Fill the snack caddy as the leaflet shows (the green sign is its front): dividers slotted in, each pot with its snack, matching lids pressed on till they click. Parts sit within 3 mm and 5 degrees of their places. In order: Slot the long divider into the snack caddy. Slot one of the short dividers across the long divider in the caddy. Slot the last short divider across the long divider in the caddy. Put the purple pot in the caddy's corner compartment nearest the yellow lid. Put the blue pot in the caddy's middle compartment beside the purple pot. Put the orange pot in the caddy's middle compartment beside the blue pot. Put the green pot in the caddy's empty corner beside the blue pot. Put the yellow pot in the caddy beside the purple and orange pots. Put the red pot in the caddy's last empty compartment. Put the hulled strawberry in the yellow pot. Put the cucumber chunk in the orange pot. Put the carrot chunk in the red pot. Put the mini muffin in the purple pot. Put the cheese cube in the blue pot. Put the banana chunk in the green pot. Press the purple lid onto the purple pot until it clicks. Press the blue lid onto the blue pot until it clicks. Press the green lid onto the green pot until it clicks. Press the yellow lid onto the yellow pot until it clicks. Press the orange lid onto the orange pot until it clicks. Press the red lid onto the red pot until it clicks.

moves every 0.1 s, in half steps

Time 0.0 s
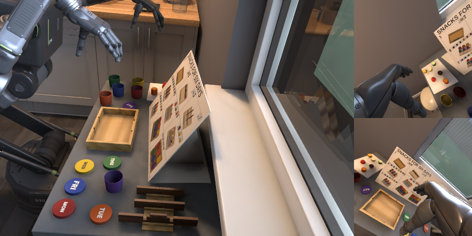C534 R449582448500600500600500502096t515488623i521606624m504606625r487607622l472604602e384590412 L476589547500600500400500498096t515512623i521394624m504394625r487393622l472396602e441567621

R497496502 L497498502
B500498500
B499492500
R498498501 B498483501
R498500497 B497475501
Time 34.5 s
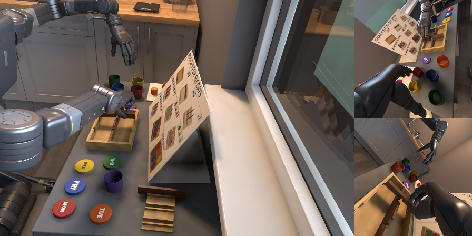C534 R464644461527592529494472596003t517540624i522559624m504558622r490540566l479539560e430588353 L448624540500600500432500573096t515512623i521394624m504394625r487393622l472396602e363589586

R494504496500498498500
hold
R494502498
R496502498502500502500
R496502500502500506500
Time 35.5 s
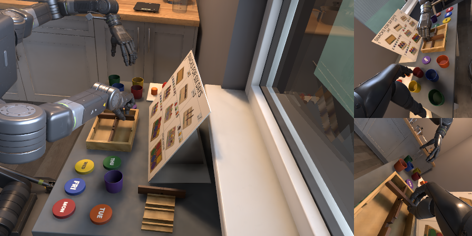C534 R464646461524595520496480598003t517540624i522559624m504558622r490540566l479539560e432586355 L448624540500600500432500573096t515512623i521394624m504394625r487393622l472396602e363589586

R500498504476500501500
R500500506476500501500
R500502506474500499500
R500504508472500499500
R500504510472500499500
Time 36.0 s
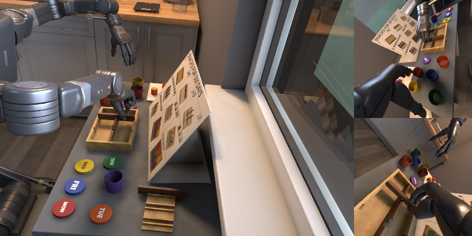C534 R464646462524597502496499600003t517540624i522559624m504558622r490540566l479539560e436578365 L448624540500600500432500573096t515512623i521394624m504394625r487393622l472396602e363588586

R500506508476500499500
R500506506486500499500
R500504504494500500500
R496502502498500500500
hold
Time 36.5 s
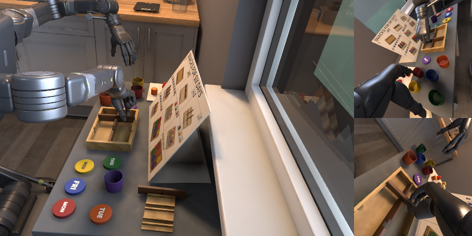C534 R464648463524597490496512599003t517540624i522559624m504557622r490540566l479539560e437575372 L448624540500600500432500573096t515512623i521394624m504394625r487393622l472396602e363588586

R496500496504500500500
hold
R500500494
R502500498e500496502
R500504500
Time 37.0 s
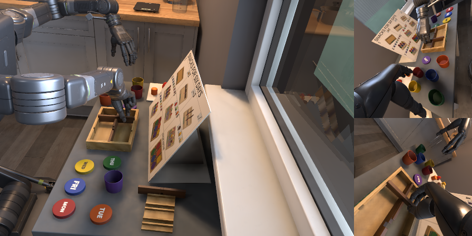C534 R464649463524597492496510599003t517540624i522559624m504557622r490540566l479539560e437576371 L448624540500600500432500573096t515512623i521394624m504394625r487393622l472396602e363588586

R498506500
R498510500
R498510498
R498510498
R498506498
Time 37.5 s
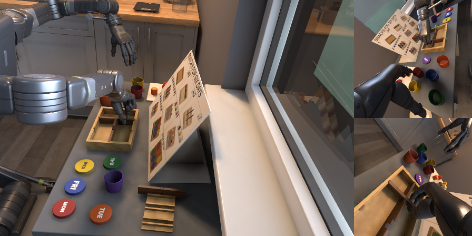C534 R464651463524597491496510599003t517540624i522559624m504557622r490540566l479539560e437576371 L448624540500600500432500573096t515512623i521394624m504394625r487393622l472396602e363588586

hold
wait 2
Rt500509497i500496499m500497499
R498498498502498500500t500501500i500499500m500499500
Rt500499500i500501500m500501500
Rt500499500i500502500m500502500
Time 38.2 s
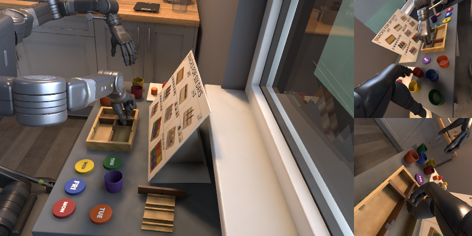C534 R464652463524597492495509599005t517539625i523559624m504558622r490540566l479539560e437577371 L448624540500600500432500573096t515512623i521394624m504394625r487393622l472396602e363588586

Rt500498500i500502500m500502500
R498496500t500498500i500503500m500503500
R498482500t500492500i500506501m500506501
R500464496500502500500t499491500m501507502
R505452476t499492500i501503501m502504502
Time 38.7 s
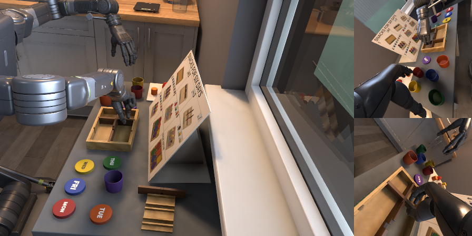C534 R464649463524597492495509599019t516532625i523566625m504565623r490540566l479539560e437576371 L448624540500600500432500573096t515512623i521394624m504394625r487393622l472396602e363588586

R512450452500502502500t499496500m502501502
R523462421502502502500i501499500e475492435
R528478399504504504500e467504421
R533490387e462518414
R533494385504504504500e459522420
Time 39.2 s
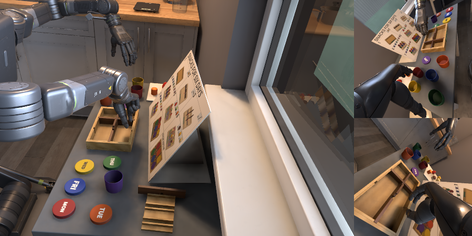C534 R470641444522597493498507600023t516528625i524566625m506566625r490540566l479539560e430575355 L448624540500600500432500573096t515512623i521394624m504394625r487393622l472396602e363589586

R535496385e459520430
R533498385502504504500e459524436
R535498385502504502500e458522442
R533500385504504504500e458520448
R535498385
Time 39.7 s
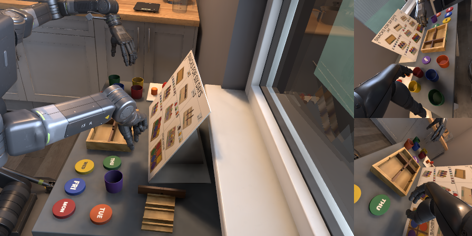C534 R478641417519598495500505600023t516528625i524566625m506566625r490540566l479539560e420580339 L448624540500600500432500573096t515512623i521394624m504394625r487393622l472396602e362588586

R535498385502502502500
R539500388502504502500
R545498390502504504500e487514485
R556498396502504504500e502506502
R566498405502504502500
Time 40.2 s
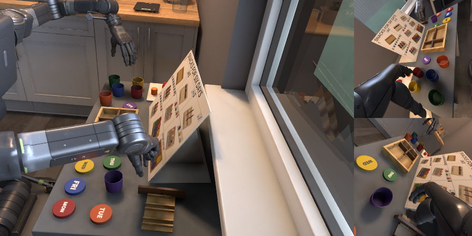C534 R489641390516599497503502600023t516528625i524566625m506566625r490540566l479539560e415584333 L448624540500600500432500573096t515512623i521394624m504394625r487393622l472396602e363589586

R581498421502504502500
R589500438502502502500
R582506461502502502500
R565514485502502502500
R535518514
